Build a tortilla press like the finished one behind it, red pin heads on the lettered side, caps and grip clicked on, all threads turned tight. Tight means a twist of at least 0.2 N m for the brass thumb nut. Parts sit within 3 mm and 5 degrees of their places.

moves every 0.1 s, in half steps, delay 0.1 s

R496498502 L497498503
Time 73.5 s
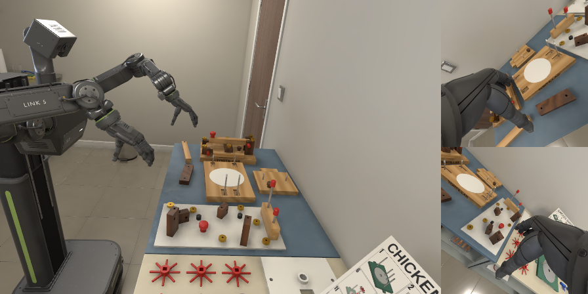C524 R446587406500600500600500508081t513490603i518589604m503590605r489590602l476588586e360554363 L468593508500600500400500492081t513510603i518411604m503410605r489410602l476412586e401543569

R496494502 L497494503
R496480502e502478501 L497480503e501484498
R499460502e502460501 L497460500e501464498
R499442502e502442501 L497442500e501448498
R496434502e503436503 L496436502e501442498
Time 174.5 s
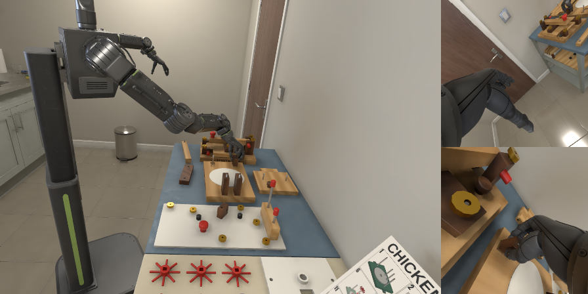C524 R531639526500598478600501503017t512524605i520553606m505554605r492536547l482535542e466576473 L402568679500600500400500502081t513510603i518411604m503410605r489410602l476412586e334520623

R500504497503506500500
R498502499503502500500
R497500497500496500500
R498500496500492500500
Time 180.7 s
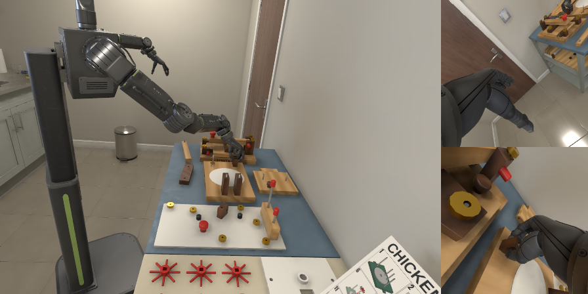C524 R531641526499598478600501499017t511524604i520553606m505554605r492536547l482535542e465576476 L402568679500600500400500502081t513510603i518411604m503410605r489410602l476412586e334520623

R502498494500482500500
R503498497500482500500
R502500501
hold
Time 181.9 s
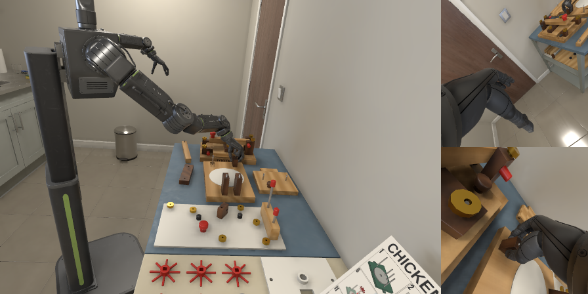C524 R531641526499598479600500499017t511524604i520552606m505554605r492536547l482535542e465577475 L402568680500600500400500502081t513510603i518411604m503410605r489410602l476412586e334520623

R498498499500488500500
hold
hold
hold
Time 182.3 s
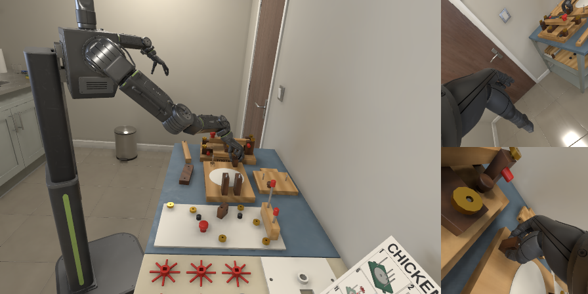C524 R531641526500598478600500504017t511524604i520552606m505554605r492536547l482535542e465577474 L402568679500600500400500502081t513510603i518411604m503410605r489410602l476412586e334520623

R500500497
R500502497t504516495
R500506497
R500506497
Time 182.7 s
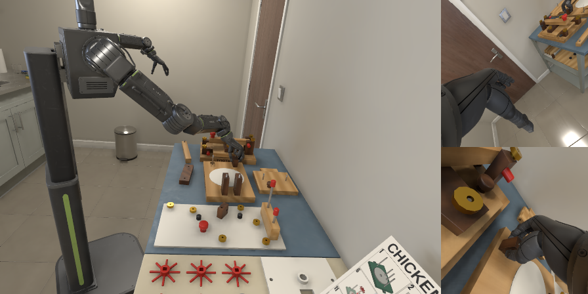C524 R531641526500598478600500504017t512523604i520552606m505554605r492536547l482535542e465577474 L402568679500600500400500502081t513510603i518411604m503410605r489410602l476412586e334520623

R500508497
R500498497
hold
hold
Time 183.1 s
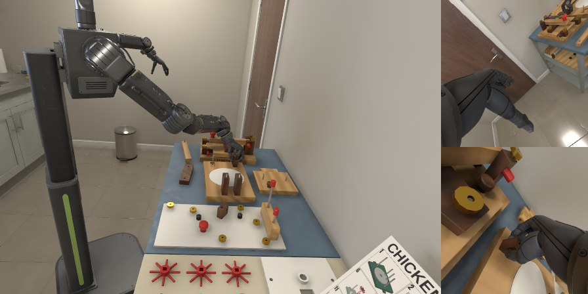C524 R531641526501598478600500504017t512523604i520552605m505554605r492536547l482535542e465577474 L402568679500600500400500502081t513510603i518411604m503410605r489410602l476412586e334520623

hold
hold
hold
R498494496
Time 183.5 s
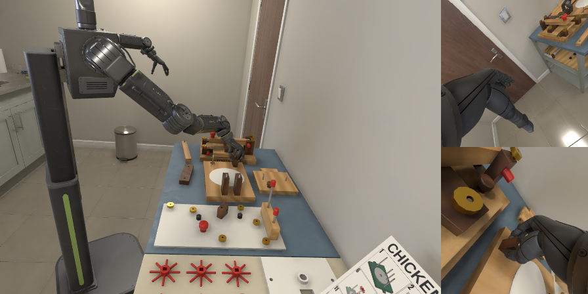C524 R531641526501598478600500504017t512523604i520552605m505554605r492536547l482535542e465577474 L402568679500600500400500502081t513510603i518411604m503410605r489410602l476412586e334520623

R498488496
R498486496
hold
hold
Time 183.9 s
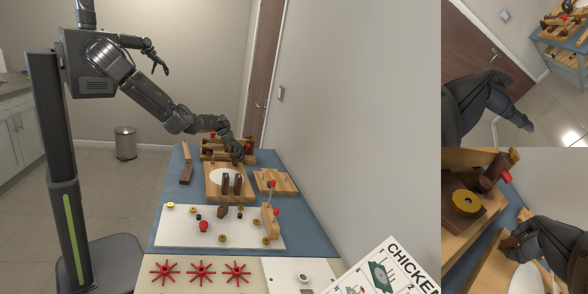C524 R531640526500598478600501504017t513523604i520552605m505554605r492536547l482535542e466577473 L402568679500600500400500502081t513510603i518411604m503410605r489410602l476412586e334520623

hold
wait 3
R498502499t501516496
R498504499500498500500
R500504497500496500500
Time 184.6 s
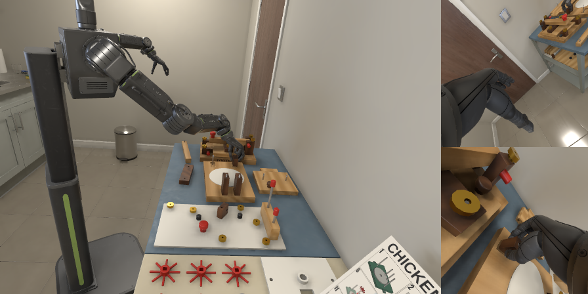C524 R531640526500598478600500504017t512523605i520552605m505554605r492536547l482535542e466577473 L402568679500600500400500502081t513510603i518411604m503410605r489410602l476412586e334520623

R500504497500494500500
R500502497500498500500
R498502499500504500500
R498500499500510500500
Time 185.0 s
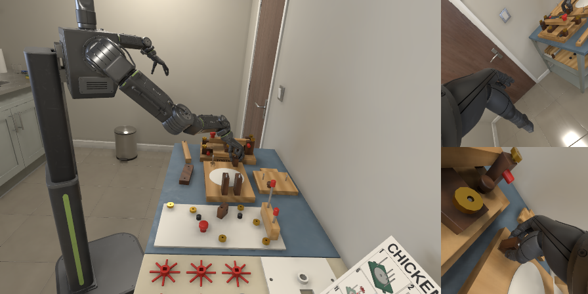C524 R531640526501598478600501507017t511523605i520552605m505554605r492536547l482535542e466577473 L402568679500600500400500502081t513510603i518411604m503410605r489410602l476412586e334520623

R498500499500512500500
R497498497t503517495i498490497
R497498495500502500500
R498498493500496500500
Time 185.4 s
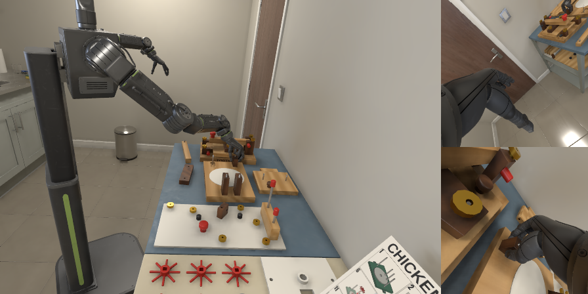C524 R531641527500598478600501501017t512523605i520552606m505554605r492536547l482535542e465577475 L402568680500600500400500502081t513510603i518411604m503410605r489410602l476412586e334520623

R498500493500492500500
R499500494500490500500
R500500497500488500500
R501500498500490500500
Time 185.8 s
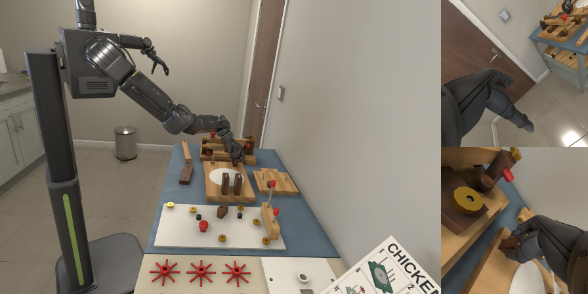C524 R531641526501598478600500505017t512523605i519553606m505554605r492536547l482535542e465577474 L402568679500600500400500502081t513510603i518411604m503410605r489410602l476412586e334520623

R500500500
R500498500500500500500
R497498500500504500500
R497498497500508500500
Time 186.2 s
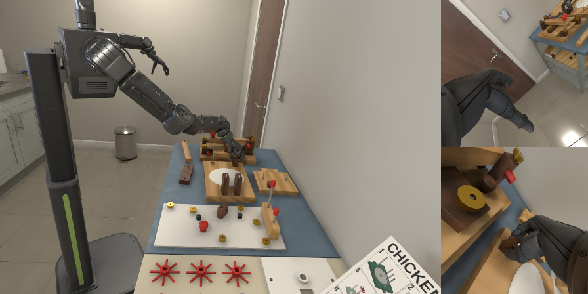C524 R531641526501597478600501508017t512523605i519553606m505554605r492536547l482535542e465577473 L402568679500600500400500502081t513510603i518411604m503410605r489410602l476412586e334520623

R497500495500512500500
R498500493502512501500
R499500494502510501500
R499500494500504500500
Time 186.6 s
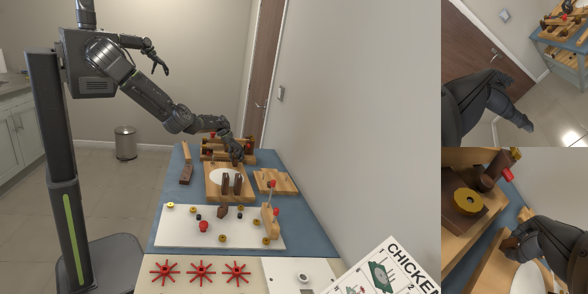C524 R531641526500598478600501502017t512524605i519553606m505554605r492536547l482535542e465577475 L402568679500600500400500502081t513510603i518411604m503410605r489410602l476412586e334520623

R501500496500498500500
R500500497500494500500
R500500500500490500500
R498500499
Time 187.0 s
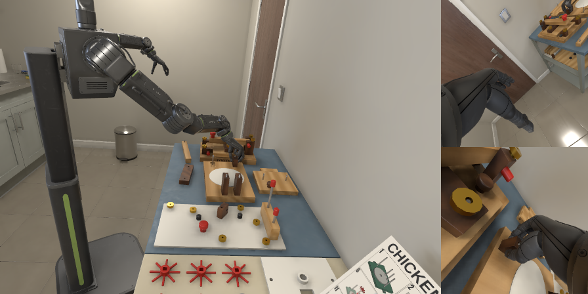C524 R531641526500598478600501503017t512524605i519553606m505554605r492536547l482535542e465577475 L402568679500600500400500502081t513510603i518411604m503410605r489410602l476412586e334520623

R498500496500498500500t501516495
hold
hold
hold
R497500497
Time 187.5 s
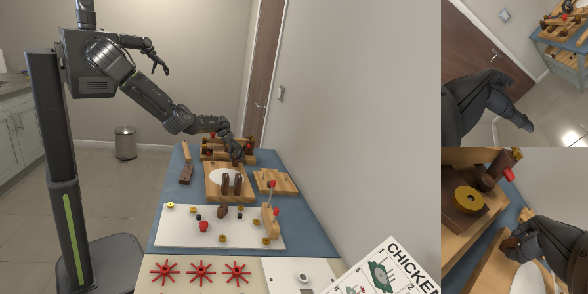C524 R531641526500597478600501505017t511524605i519553606m505554605r492536547l482535542e465577474 L402568679500600500400500502081t513510603i518411604m503410605r489410602l476412586e334520623

R497502497
R497506497
R500506497
R500506497
R500506497
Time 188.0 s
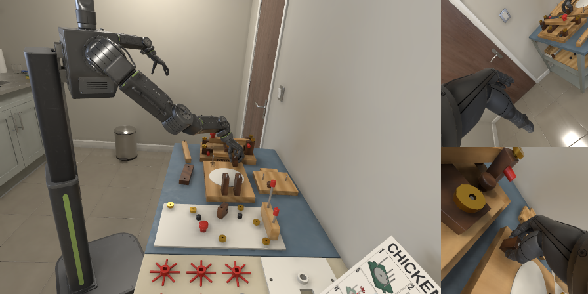C524 R531642526500597478600501505017t512524605i519553606m505554605r492536547l482535542e465577475 L402568679500600500400500502081t513510603i518411604m503410605r489410602l476412586e334520623

hold
hold
R498500496
hold
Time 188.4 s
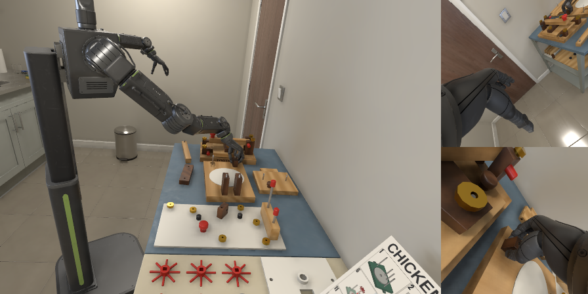C524 R531643526500598478600501505017t511524605i519553606m505554605r492536547l482535542e465577475 L402568679500600500400500502081t513510603i518411604m503410605r489410602l476412586e334520623

hold
Rt501512497i499492498m500496499
Rt500504499i500497499m500499499
Rt500499500i500501500m500501500
R498498496t500499500i500501500m500501500
R498482496t500498500i500502500m500502500
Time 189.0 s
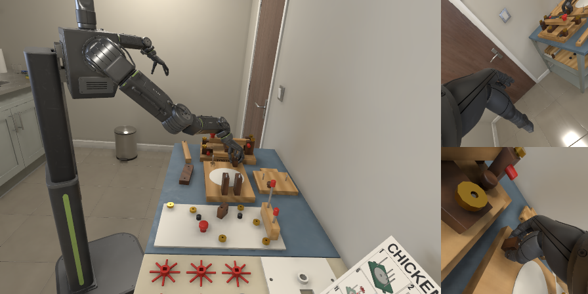C524 R531643526500597478600501505020t511522605i520554606m505555605r492536547l482535542e465577475 L402568679500600500400500502081t513510603i518411604m503410605r489410602l476412586e334520623

R500462497t500498500i500502500m500502500
R500438497t500496500i500505500m500504500r500499501l500499501
R500424497t501498500m500502500r500497503l501498502
R497422497i500503499r500499505l500499503
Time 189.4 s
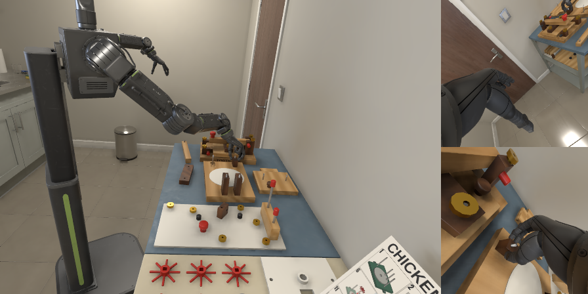C524 R531637526500598478600501505026t511519605i520558606m505559605r492535547l482535543e466577473 L402568679500600500400500502081t513510603i518411604m503410605r489410602l476412586e334520623

R500428497r500499504l500499503
R500446497l500499505e516482490
R500462497r500501503
R500478497r500501503
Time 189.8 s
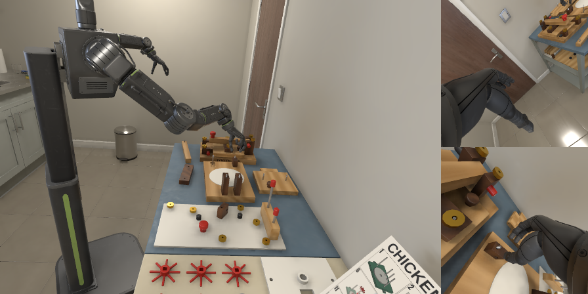C524 R531626526500598478600501505028t512519605i520560605m505559605r492533552l482533548e468575469 L402568679500600500400500502081t513510603i518411604m503410605r489410602l476412586e334520623

Rt501501500
Ri500499500l501500501
Rr500499501
Rl500500501
hold
B502503497
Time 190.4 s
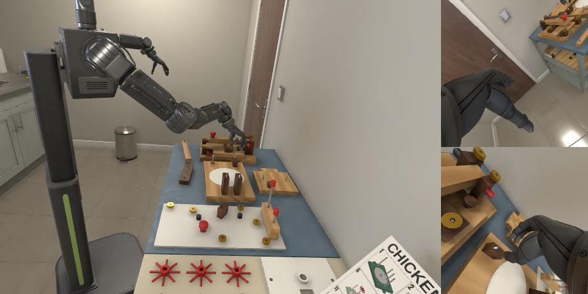C524 R531624526500597478600501505027t513520605i520559605m505559605r492534555l482533550e469573469 L402568679500600500400500502081t513510603i518411604m503410605r489410602l476412586e334520623

B507512488
B514525476
B521537464
B527546456
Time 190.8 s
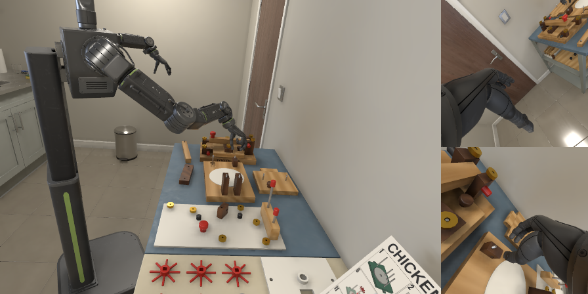C524 R532624525499598478600501501027t513520605i520559605m505559605r492534555l482533550e468573471 L408567682500600501400500506081t513510603i518411604m503410605r489410602l476412586e339520630

B530551451
B531552450
B529549453
B525542460
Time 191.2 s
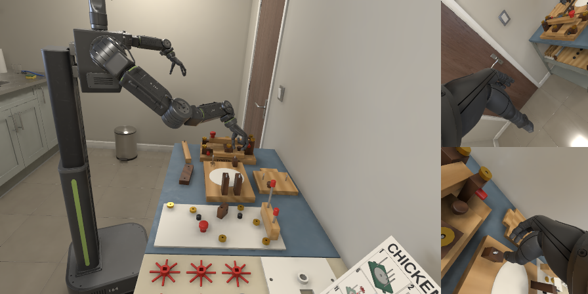C524 R534624528496597478599501488027t513520605i520559605m505559605r492534555l482533550e463573481 L432569700500600499402500519081t513510603i518411604m503410605r489410602l476412586e357520655

B518532469
R496498492 B511519481
hold
hold
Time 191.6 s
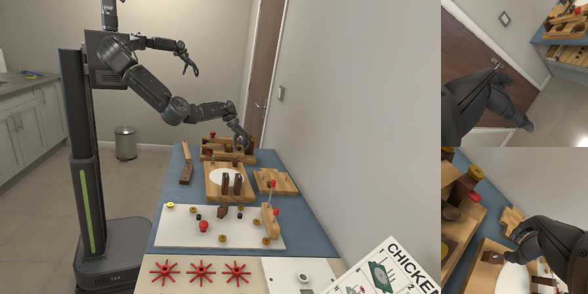C524 R536624528494597478598501479027t513520605i520559605m505559605r492534555l482533550e460573487 L451569709500600499404500528081t513510603i518411604m503410605r489410602l476412586e370520672

hold
hold
hold
hold
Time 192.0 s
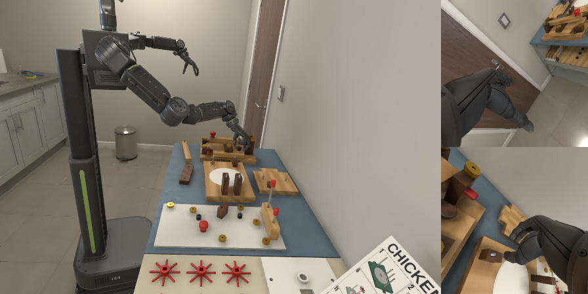C524 R535624526494598479598501479027t513520605i520559605m505559605r492534555l482533550e460573487 L450567707500600500404500528081t513510603i518411604m503410605r489410602l476412586e370520672

hold
hold
hold
hold
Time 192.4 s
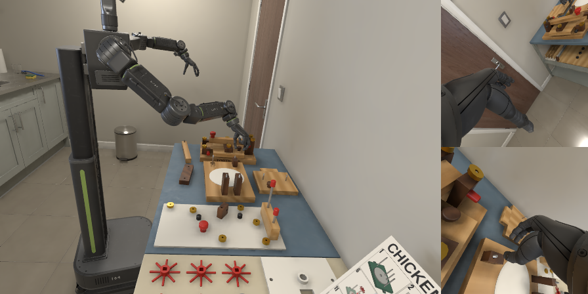C524 R536624527494597478598501479027t513520605i520559605m505559605r492534555l482533550e460573487 L451568709500600500404500528081t513510603i518411604m503410605r489410602l476412586e370520672

hold
hold
R498486490503506497500t500499500i500502500m500502500e533448473
R493476471502516494500t500493500i500507500m500507500e551410451
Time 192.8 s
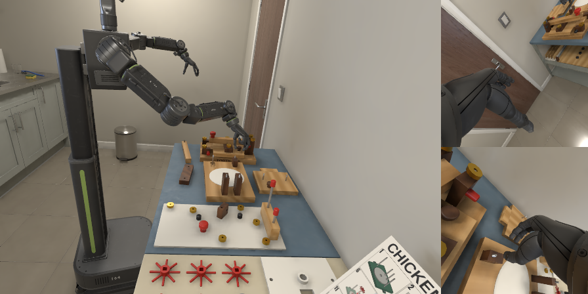C524 R535624527494598479598501479027t513520605i520559605m505559605r492534555l482533550e460573488 L451568708500600500404500528081t513510603i518411604m503410605r489410602l476412586e371520672

R488458441505530491500t500487500i500513500m500512500e565364429
R481448412505544491500t500483500i500516500m500516500e559346432
R479440387507558488500e546336437
R474440370507568485500e529344446
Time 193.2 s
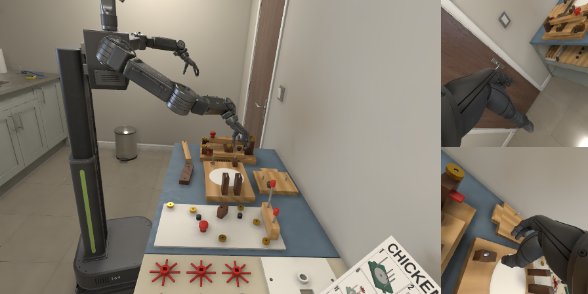C524 R534618522497598481594496467051t513508605i520571605m505571606r492534555l482533550e469556478 L451568708500600500404500528081t513510603i518411604m503410605r489410602l476412586e370520672

R472454361508574484500i500502500e512374453
R470470359508576484500e500404459
R471486362510576482500e490430458
R472494364508574481500e488450461
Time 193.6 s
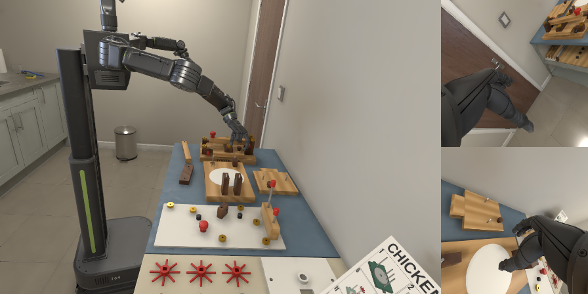C524 R530611501500599486574491434064t513501605i520577605m505577605r492534555l482533550e472534468 L451568708500600500404500528081t513510603i518411604m503410605r489410602l476412586e371520672

R471498365508574481500e486462463
R471498365508574481500e483472460 Le506498499
R471498368508574481500e479480459
R471500368508574481500e477488458
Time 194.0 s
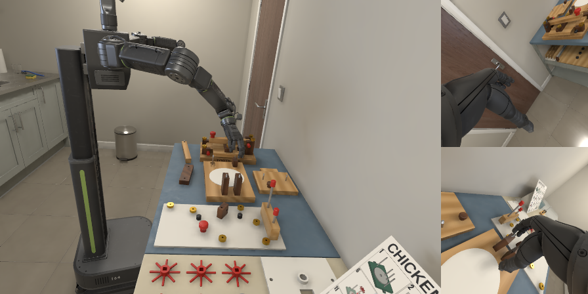C524 R526610480507599490540488409064t513501605i520578605m505577605r492534555l482533550e469526461 L451568708500600500404500528081t513510603i518411604m503410605r489410602l476412586e371520672

R471504368506574479500
R471512368506574479500
R472538374508572481500
R474564378507570482500
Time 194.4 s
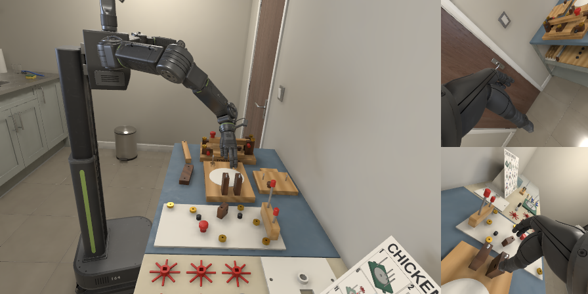C524 R521611459514599491498491400064t513501605i520578605m505577605r492534555l482533550e464525453 L451568708500600500404500528081t513510603i518411604m503410605r489410602l476412586e371520672

R475584389505562484500
R477590401505556484500
R481586422504542488500
R487578443503532490500
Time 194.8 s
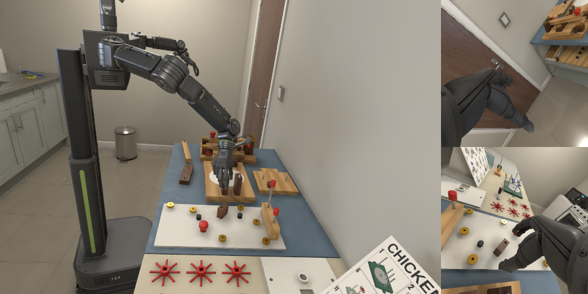C524 R517623440520597488461496408064t513501605i520578605m505577605r492534555l482533550e462534451 L451568708500600500404500528081t513510603i518411604m503410605r489410602l476412586e371520672

R491562467502518494500
R494544482
R495524493e501530508
R497510497
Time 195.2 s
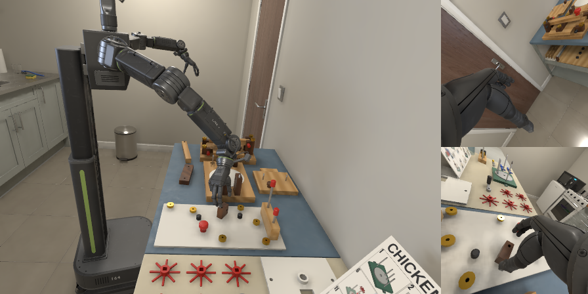C524 R516634432522597487448500414064t513501605i520578605m505577605r492534555l482533550e463542454 L451568708500600500404500528081t513510603i518411604m503410605r489410602l476412586e371520672

hold
hold
hold
hold
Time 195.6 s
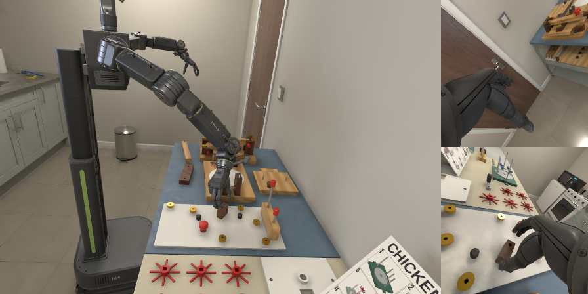C524 R516636432522597487448500414064t513501605i520578605m505577605r492534555l482533550e462544453 L451568708500600500404500528081t513510603i518411604m503410605r489410602l476412586e371520672

hold
hold
R499500502
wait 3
R497510497500502500500t500501500i500497500m500498500
R497524497t500504500i500495500m500495500
